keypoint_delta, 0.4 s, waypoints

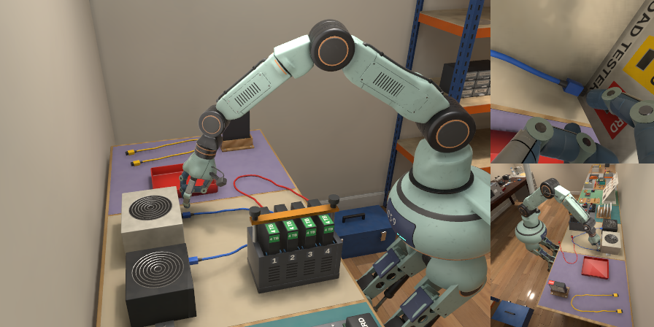R -168 702 1030, -32 95 -7, -92 -33 -23, 35, tips 0 28 102, 22 12 147, -21 12 145. Base. Camera 757, -1 49 87, 100 2 0

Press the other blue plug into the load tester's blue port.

R502544498501501500493497500t500500500i501500500m500500500
